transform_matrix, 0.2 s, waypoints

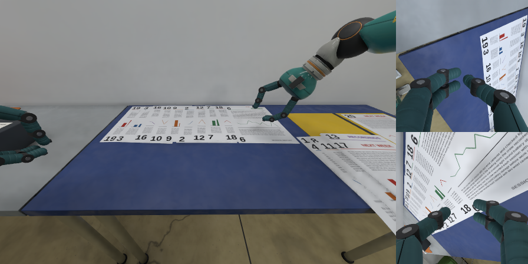R 597 -215 848, 22 51 -83, -64 -57 -52, 35, tips 0 -27 146, 12 26 147, -12 25 147. L 400 327 868, 49 -20 -85, 80 -28 53, 3, tips 0 10 145, 12 -10 147, -12 -10 147. Base. Head 0 35. Camera 196 0 1042, 82 0 -57, 0 -100 0
right matrix: 0.737 -0.637 0.225 0.597 -0.646 -0.569 0.509 -0.215 -0.196 -0.521 -0.831 0.848; gripper: 0.035; thumb: 0.000 -0.027 0.146; index: 0.012 0.026 0.147; middle: -0.012 0.025 0.147
left matrix: 0.344 0.801 0.489 0.400 0.939 -0.284 -0.196 0.327 -0.018 0.527 -0.850 0.868; gripper: 0.003; thumb: 0.000 0.010 0.145; index: 0.012 -0.010 0.147; middle: -0.012 -0.010 0.147
base: 0.000 0.000 0.000
head: 0.000 0.611

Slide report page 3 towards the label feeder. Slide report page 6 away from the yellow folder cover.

right matrix: 0.688 -0.672 0.272 0.627 -0.714 -0.561 0.420 -0.195 -0.130 -0.483 -0.866 0.858; middle: -0.012 0.026 0.147
left matrix: 0.345 0.802 0.487 0.401 0.939 -0.287 -0.192 0.328 -0.014 0.524 -0.852 0.868
